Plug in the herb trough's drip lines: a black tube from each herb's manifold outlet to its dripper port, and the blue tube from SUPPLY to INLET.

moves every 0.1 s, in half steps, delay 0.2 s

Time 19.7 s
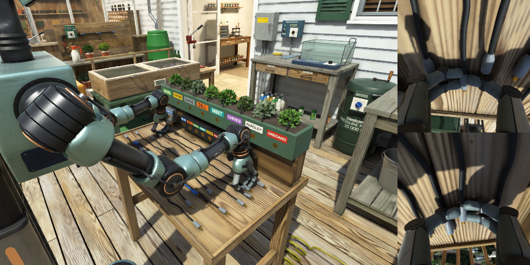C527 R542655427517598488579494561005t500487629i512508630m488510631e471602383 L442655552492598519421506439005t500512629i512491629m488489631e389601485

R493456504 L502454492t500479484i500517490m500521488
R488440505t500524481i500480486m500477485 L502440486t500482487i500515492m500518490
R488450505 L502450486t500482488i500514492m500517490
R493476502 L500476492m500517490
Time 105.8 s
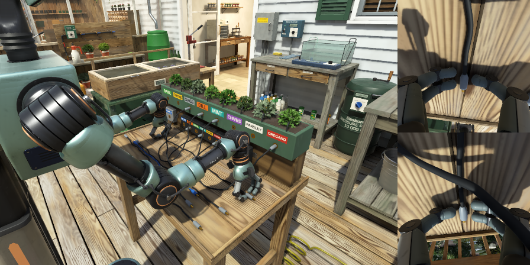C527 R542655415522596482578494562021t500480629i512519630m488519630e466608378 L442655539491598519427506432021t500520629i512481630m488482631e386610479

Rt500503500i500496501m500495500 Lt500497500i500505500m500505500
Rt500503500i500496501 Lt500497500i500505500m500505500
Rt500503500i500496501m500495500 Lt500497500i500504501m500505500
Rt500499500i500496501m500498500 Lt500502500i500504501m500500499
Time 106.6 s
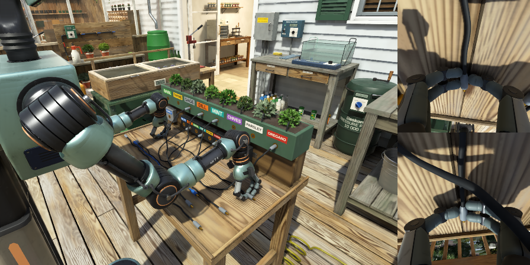C527 R542655415522596482578494562009t500484630i512511630m488512631e466608378 L442655540491598519427507432010t500516630i512490630m488488631e386610479

Rt500519488i500488493m500485492 Lt500475482i500516488m500520488
Rt500524482i500482488m500480487
Lt500480486i500515491m500518490
Rm500479487 Lt500483488i500513492m500516491
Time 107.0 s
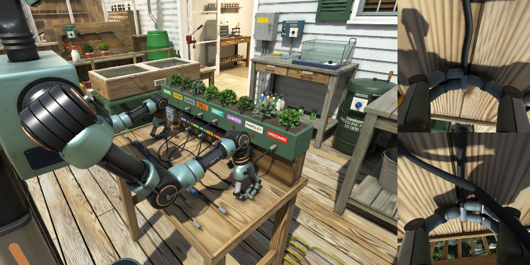C527 R542655415521596482578494562007t500486628i512509629m488511630e466608378 L442655539491598519427506432005t500513628i512492629m488489630e385610479

Rt500523482i500482488 Lt500483489i500513493
hold
Ri500481488
hold
R499500498 L500498500t500483488i500514492
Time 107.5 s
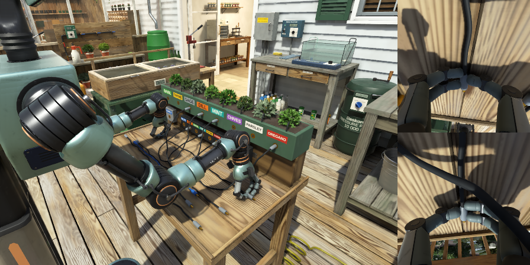C527 R542655415522596482578494562006t500487629i512509630m488512631e466608378 L442655539491598519427506432005t500513629i512491630m488489631e386610479

R498490499 L501486498t500481486i500516490m500518489
R496474501t500524481m500478486 L501472496
R489450507t500523483m500478487 L503450490t500483488i500514492m500516491
R484440510t500520486i500484490m500481489 L504440487
R488456507t500518487i500485491m500482490 L503456489
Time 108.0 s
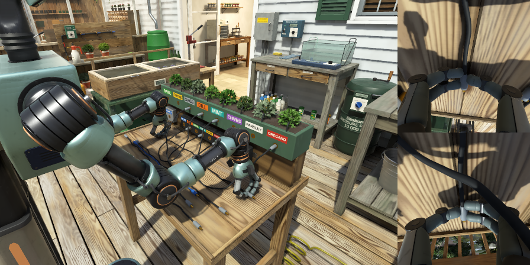C527 R541650416521596482578494562005t500488630i512509630m488512631e466608379 L442650539491598519427506432005t500513629i512492630m488489631e386610479

Rt500521484i500483489m500480488
R498496499t500523482i500481487m500478486
R500498500t500525480i500480486m500477485
L499498498
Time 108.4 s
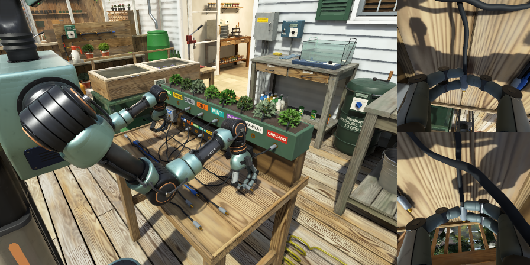C527 R540645417522596482578494562005t500487630i512508631m488511632e465607381 L443645538491598519427506432005t500513629i512491630m488489631e387609479

R497498497m500477484 L495496496
R485494487t500525479m500476484 L485494487
R470490474 L468490474502502499500
R448486457 L444484456504502495500
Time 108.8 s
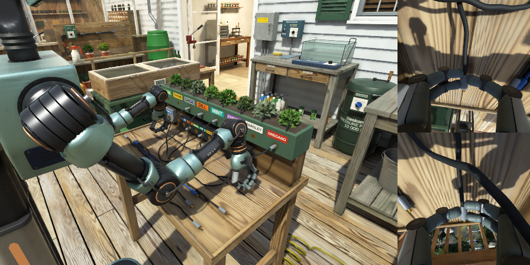C527 R539645417522596482578494562005t500488630i512508631m488511632e464608380 L442645537491598519427506432005t500513629i512491630m488489631e386610479

R431482444 L424480442507502492500
R417478435501500498500 L410476431510502488500
R414476432502498494500 L409476429510504486500t500480486i500516490m500518489
R414478432505498491500 L411476429505504489500t500478484i500518488m500520488
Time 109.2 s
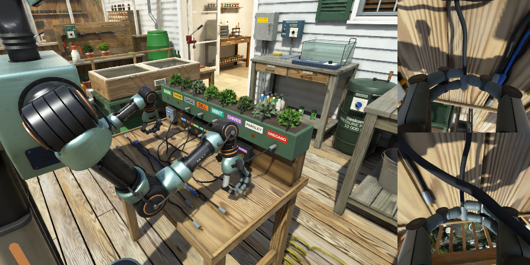C527 R529642408522596482578494562005t500488630i512508631m488511632e457613375 L431642528496597523426512434005t500513629i512491630m488490631e375615475

R418478434507498490500 L416476431502502492500t500477482i500519487m500522486
R427474438509498490500 L430470441502502492500t500477481i500520486
R438468448513496491500 L451460456503502490500
R470452474519496487500 L491444487506502487500
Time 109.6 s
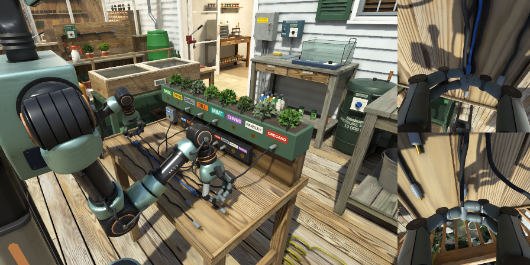C527 R510637393529595488576484563005t500488630i512508631m488511632e434620363 L412636512505596528426522436005t500512629i512492630m488490631e343615470

R500434500522496482500 L528428512511504483500
R527420523525496480500 L553420531516506480500t500479484i500517489m500520488
R538414532525494478500 L561416535521506479500t500482487i500515491m500517490
R542412534523496478500 L561418535523504480500
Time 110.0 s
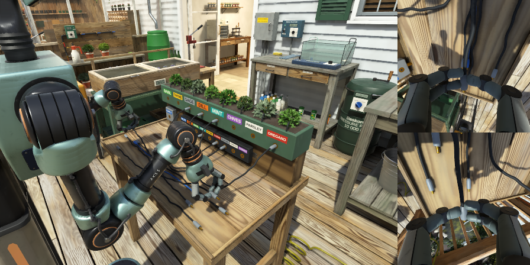C527 R507626391539592501572469562005t500488630i512508631m488511632e430621358 L413625512514593533427533440005t500512629i512492630m488490631e337611477

R537416530523498480500 L555420531523504480500
R529430523517498484500 L544434526519504485500
R520454516510498488500 L530454517513502491500
R510478509 L512478508
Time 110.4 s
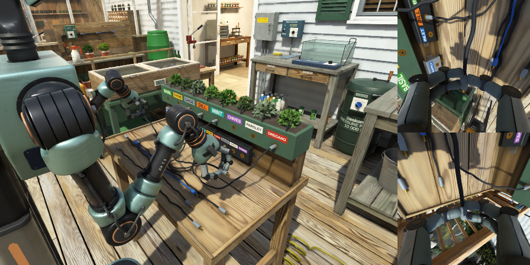C527 R515609399551584517565449557005t500488630i512508631m488511632e441620360 L426608520528584546431551449005t500512630i512492631m488490631e350612480

R501490502502500499500 L501492502502500499500
L498498499
hold
hold
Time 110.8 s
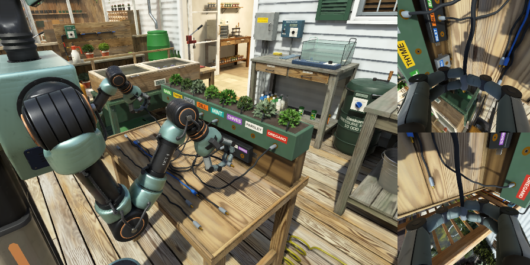C527 R517605401554582519563446556005t500488630i512508631m488511632e445619362 L429605522530582549432554451005t500512630i512492631m488490631e357613480

hold
hold
hold
hold
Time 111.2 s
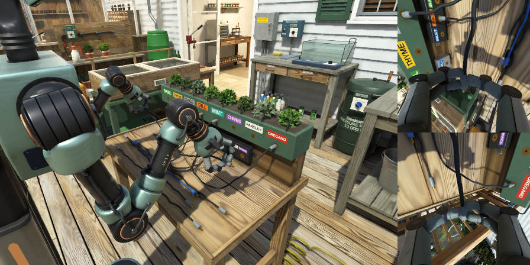C527 R517605401554582520563446556005t500488630i512508631m488511632e445619362 L429605522530582549432555451005t500512630i512492631m488490631e357613480

B500505501
B499516502
L496500499501500498500 B498531504
L492502506 B496545506
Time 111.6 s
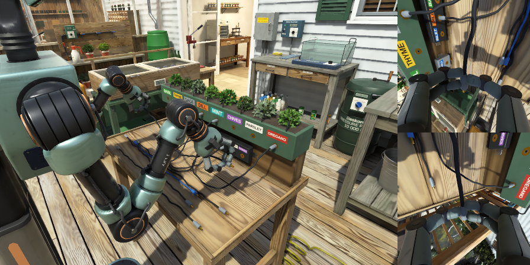C527 R517605401554582520563446556005t500488630i512508631m488511632e445619362 L428604522530582549432555451005t500512630i512492631m488490631e357613480

R491494508499500498500 B496556508
R491494508 B495562509
B495563509
B495561508
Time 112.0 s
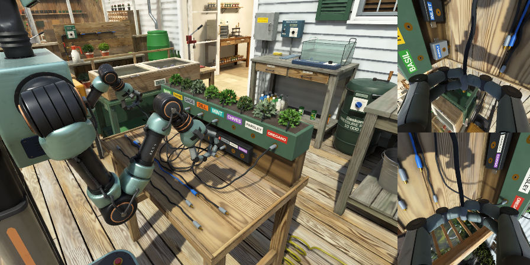C527 R504605418554582521561445557005t500488630i512508631m488511632e434619376 L413605538530581550433555450005t500512630i512492631m488490631e343613492

B496556508
B497546507
B498532505
B499518502
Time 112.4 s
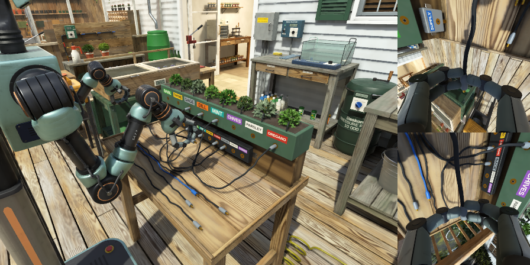C527 R487605440554582522560445559005t500488630i512508631m488511632e418619396 L393605557529581551435555448005t500512630i512492631m488490631e325613510

hold
hold
hold
hold
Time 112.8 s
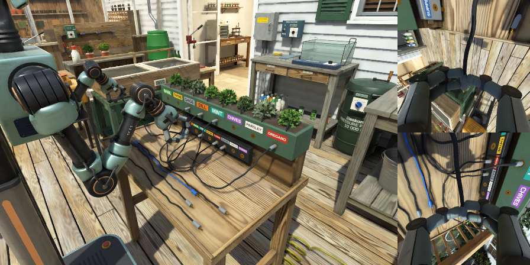C527 R482605446553582522559445559005t500488630i512508631m488511632e412619403 L388605563529581551435555448005t500512630i512492631m488490631e318614516

hold
hold
hold
hold
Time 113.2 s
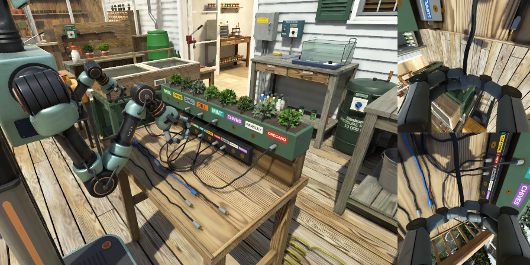C527 R483605446553582522559445559005t500488630i512508631m488511632e412619403 L388605562528581551435555448005t500512630i512492631m488490631e318613516

hold
hold
hold
hold
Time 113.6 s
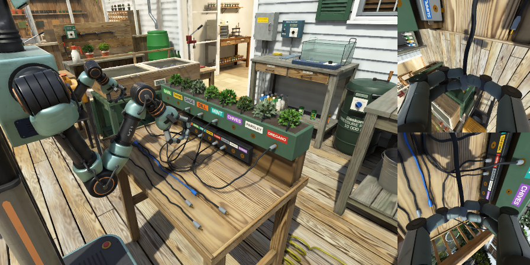C527 R483605446553582522559445559005t500488630i512508631m488511632e412619403 L388605562528581551435555448005t500512630i512492631m488490631e318613517

R507498511498494499500 L510498501499504502500
R518498524494488500500 L524498503501510504500
R533498543492480500500 L544498507500516506500
R540498556488472498500 L558498509502522509500
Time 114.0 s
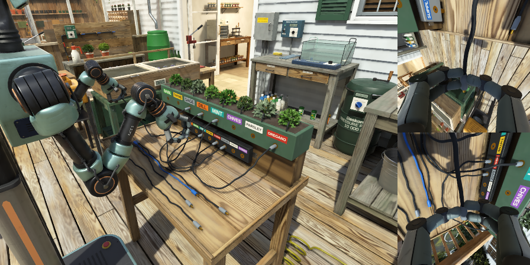C527 R483605447553582523558446561005t500488630i512508631m488511632e412619404 L389605563529582550433555449005t500512630i512492631m488490631e319613516

R537498559486466498500 L564498511501526511500
R528498552485464500500 L562498508501528511500
R515496540485464500500 L554498502501528511500
R507496531484464497500 L546498493501528511500
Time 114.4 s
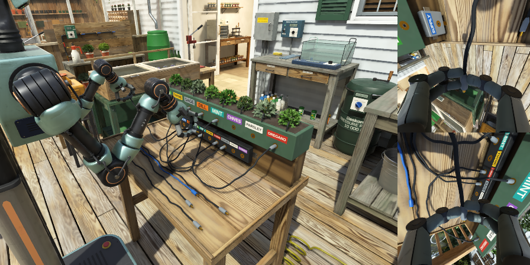C527 R491605460548584525541453578005t500488630i512508631m488511632e421615414 L403605565531584545421549463005t500512630i512492631m488490631e338615512

R504498528486466498500 L539500487501528511500
R504498528486466498500 L538502486501528511500
R503498530486466498500 L538502486503528511500
R503498530486464498500 L538502486503528511500
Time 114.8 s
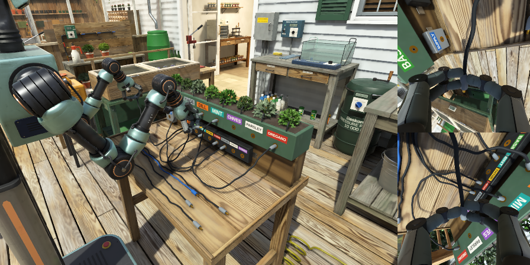C527 R493605466542587527520462590005t500488630i512508631m488512632e424612419 L412605563532586539412542480005t500512629i512492631m488490631e349613508

R503498530486464498500 L536500486501526511500
R504498528484466497500 L535500488501526511500
R503498530485466495500 L535500488502528509500
R505496531487464496500 L538502486502528509500
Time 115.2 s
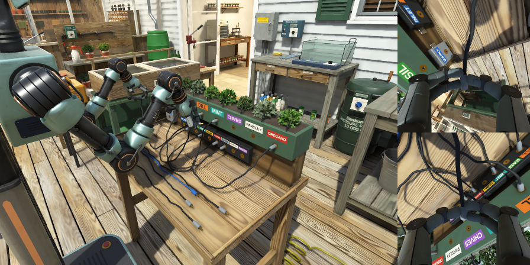C527 R494605472537589528499470596005t500488630i512508631m488512632e426610422 L419606561532588534407536496005t500512629i512492631m488490631e356611506

R503498530487464496500 L538502486501528511500
R504498528484466497500 L538502486503528511500
R503498530484466497500 L538502486503528511500
R505496531486466498500 L536500486501526511500
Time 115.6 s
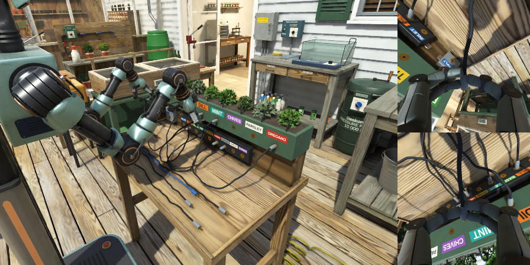C527 R495605479533591527474481595005t500488630i512508631m488511632e429606427 L427607559532590528405529515005t500512630i512492631m488490631e363608504

R505498531487466496500 L536500486501526511500
R503500530484466497500 L536500486501528511500
R502504528484468499500 L536502486500528513500
R501514523485474502500 L535502488500526513500
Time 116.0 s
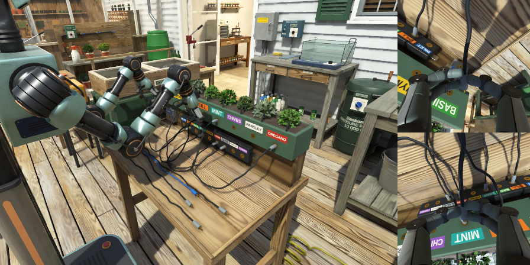C527 R496605485528593524451492587005t500488630i512508631m488511632e431602432 L435608556529593524408521533005t500512630i512492631m488490631e370605502

R502536515489482503500 L538502486498526512500
R500554506493490504500 L538500486498528512500
R500568500 L535500488500526513500
R498574499 L536500486500528513500
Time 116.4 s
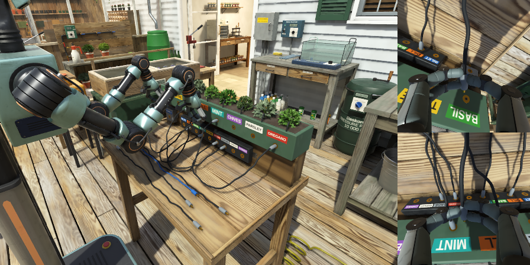C527 R497612490523596519437500578005t500488630i512508631m488511632e432599435 L443609553524596517416512553005t500512630i512492631m488490631e378598503

R498574501500500500500 L536502486501526511500
R498572506 L536502486501526511500
R502568520 L538502486499528510500
R507564531 L537502488499526510500
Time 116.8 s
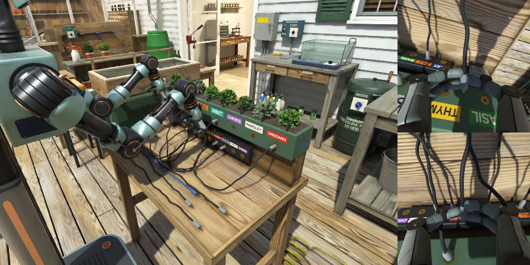C527 R497628490522596518437500578005t500488630i512508631m488512632e429603432 L451610551518597513427505568005t500512629i512492631m488490631e384592503

R511556539 L533508493500522508500
R514548538 L528512498500516506500
R513534527 L518514503
R510520516 L511510505502502501500
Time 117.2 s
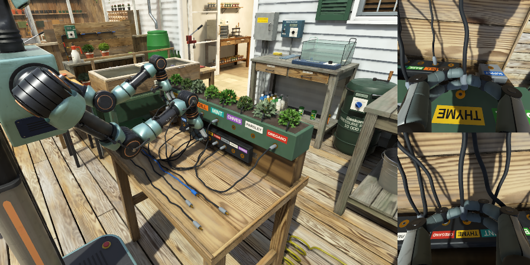C527 R499640498522596518437500578005t500488630i512508631m488511632e430601434 L458612549514599510438500579005t500512629i512492631m488490631e388586505

R507508506
hold
hold
hold
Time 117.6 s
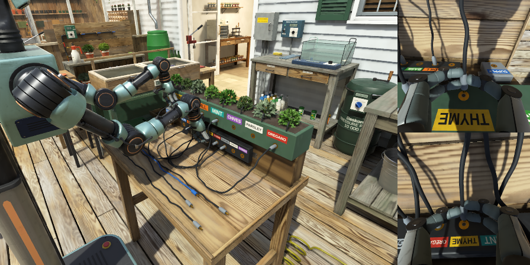C527 R501643500522596518437500578005t500488630i512508631m488511632e431600434 L460613550513599511439499579005t500512629i512492631m488490631e388585505

hold
hold
hold
L496498499
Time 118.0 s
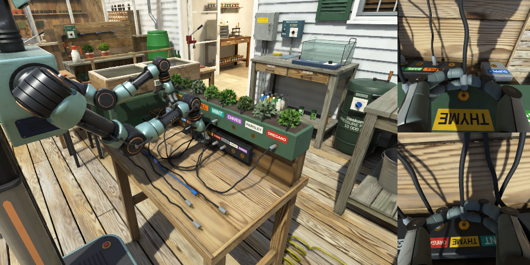C527 R501643500522596519437499578005t500488630i512508631m488511632e431600434 L460613550513598511439500579005t500512629i512492631m488490631e388585505

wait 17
R505498504 L506498502497502503500
R512498510499498498500 L514498508494504507500
R517496511 L517496513
R516498511 L513498512
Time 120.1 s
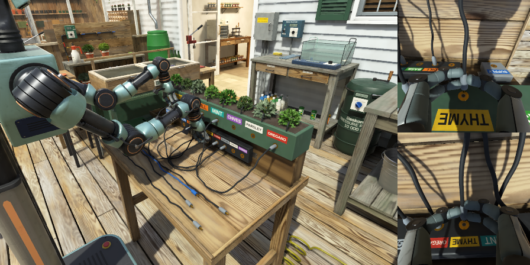C527 R502643500522596518437500577005t500488630i512508631m488511632e432599435 L460613550512599510440500580005t500512629i512492631m488490631e390582508

R512498510 L510498509
R510496509 L510498507t500481486i500516489m500518489
R508498509 L508498507t500479484i500518488m500520488
Lt500477482i500519486m500521486
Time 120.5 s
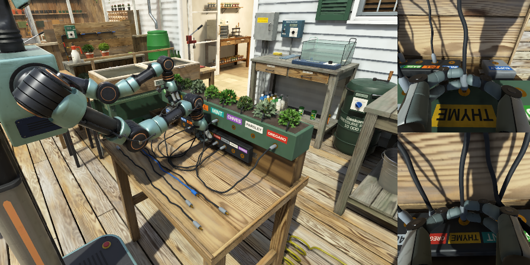C527 R504643502523596518436501577005t500488630i512508631m488511632e435597436 L463613552510599508440500580005t500512629i512491631m488490631e391578510

L505498504t500476480i500520485m500522485
hold
hold
R510500509504500495500 L512498510
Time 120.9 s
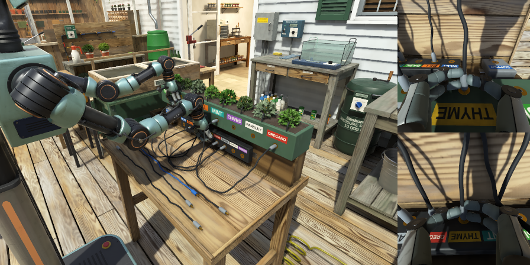C527 R505642502523596518436501577005t500487631i512508631m488511632e436596437 L463613553510599508440500580005t500512629i512492631m488490631e391577511

R515500513507500490500 L518498516
R520500516 L523496520
R527500521 L525496520
R525498520 L519498514
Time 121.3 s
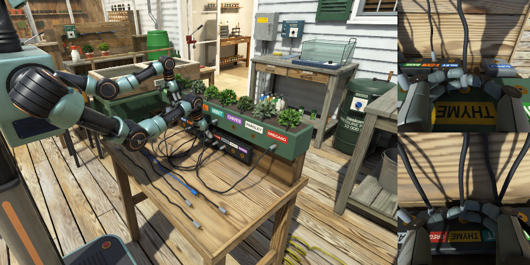C527 R506643503526594521436501577005t500488631i512508631m488511632e435597436 L465613554510599508440500580005t500512629i512492631m488490631e392573513

R518498516 L512498510
R508500507 L503498503
R497500497 L497498497
R495500496 L495498494
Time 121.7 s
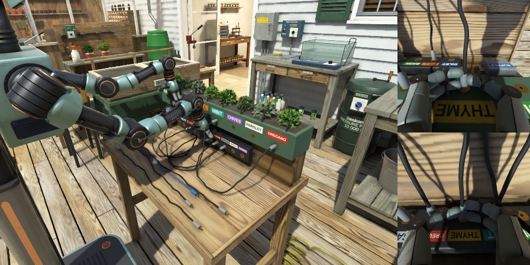C527 R506643504526594521436501577005t500487630i512508631m488511632e436595437 L465613554510599508440500580004t500512630i512492631m488490631e392573513

hold
hold
hold
Rt500523482i500482487m500479486 L497498497t500478483i500517488m500520487
